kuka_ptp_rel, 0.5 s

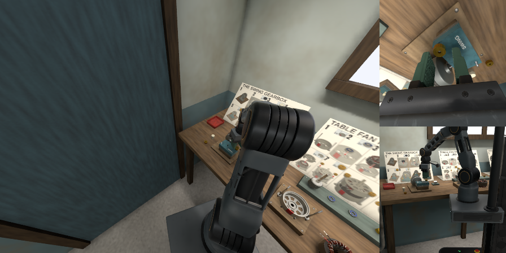R joints 39 12 116 1 52 149, 364 -240 110, 0 1 -100, 14 99 1, 32. Torso joints 396. Base. Camera 19 141 650, 70 -22 -68, -30 -95 0

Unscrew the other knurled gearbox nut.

PTP_REL {A1 0.61, A2 1.82, A3 1.44, A4 -0.35, A5 -3.47, A6 4.24}
GRIP(0.3)
